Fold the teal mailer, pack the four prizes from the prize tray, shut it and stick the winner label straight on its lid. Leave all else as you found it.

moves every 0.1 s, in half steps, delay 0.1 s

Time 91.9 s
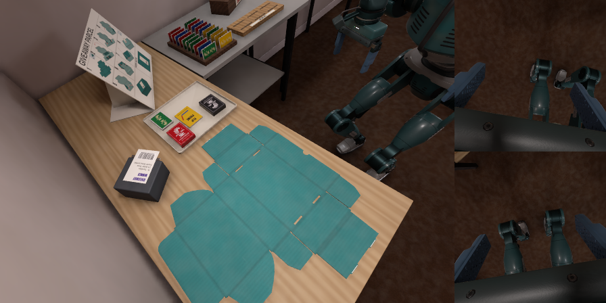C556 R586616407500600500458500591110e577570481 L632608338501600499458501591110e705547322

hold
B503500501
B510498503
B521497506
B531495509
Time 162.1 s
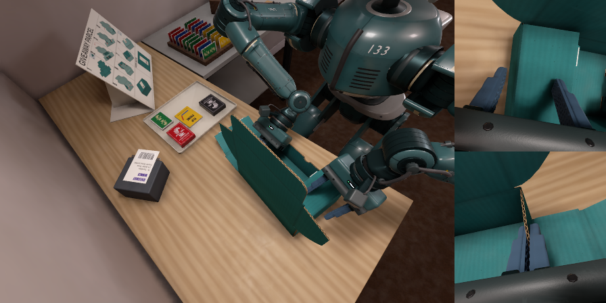C556 R500643337433558453443500582002e494570409 L538628294454588490450484585059e634592275

L494504504494498500500
hold
hold
L496518498488494496503
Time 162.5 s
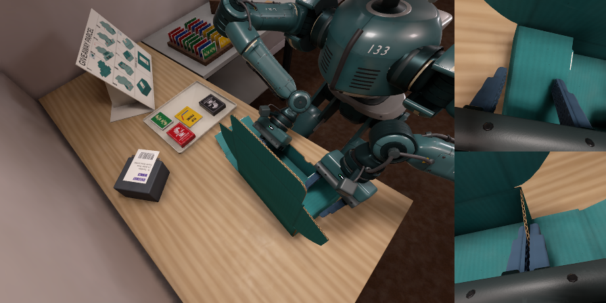C556 R500643337433558454443500582002e494570408 L537628295454587483448489585059e629591275

L492534496476488494496
L490538494480490500500
L490536492490496506487
L492534488494500506500
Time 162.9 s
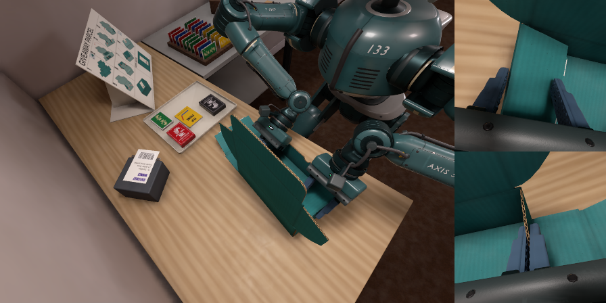C556 R500643337433558454443500582002e494570408 L535635294456585470443500582052e624592274

L492536490498502506486
L492530486498500506500
L494528488500502504490
L498520488500500502490
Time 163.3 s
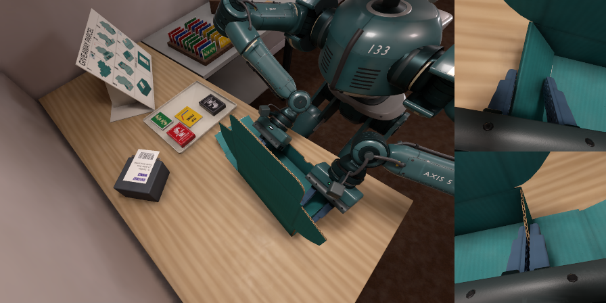C556 R500643337433558454444500583002e494570409 L535640291453582467443500582032e626595274

L502516490500500500483
L504514488
L506514488500498498490
L504514490500498498491
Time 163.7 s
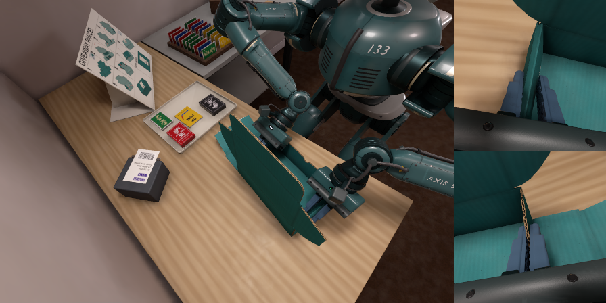C556 R500643337433558454444500583002e494570408 L535641289452581467444500583016e628596274

hold
L500510494500498498495
hold
hold
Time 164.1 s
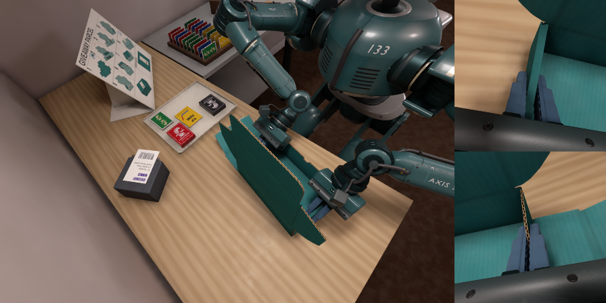C556 R500643337433558454444500583002e494570408 L536642289452581468444499583010e629596274

hold
L500516496
L500522496
L500528496
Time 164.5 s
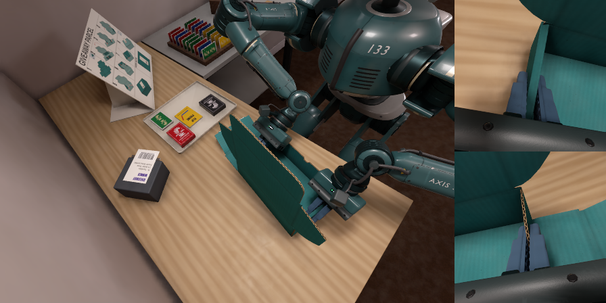C556 R500643337433558454444500583002e494570408 L536642289451581467444499583009e630597274

L500534496
L500538498
L500536498
L500536498
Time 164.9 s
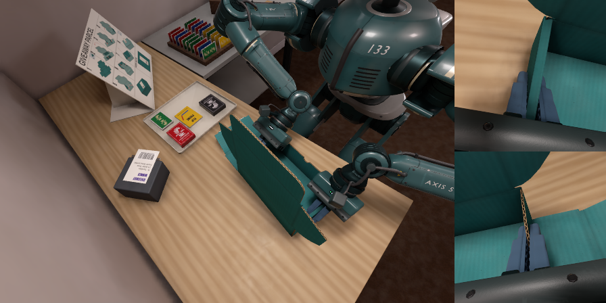C556 R500643337432558454444500583002e494570408 L536645288451581467443500582009e629598274

L500538498
L500538498
hold
hold
